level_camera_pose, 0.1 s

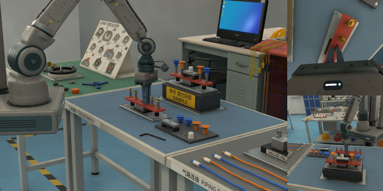R 9 533 1864, 0 100 -1, -49 -1 -87, 8. Base. Camera 591, 0 27 96, 100 0 0
R502633716500600499451499413008 B500500500

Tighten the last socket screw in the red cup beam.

R502633716500600499414500450000
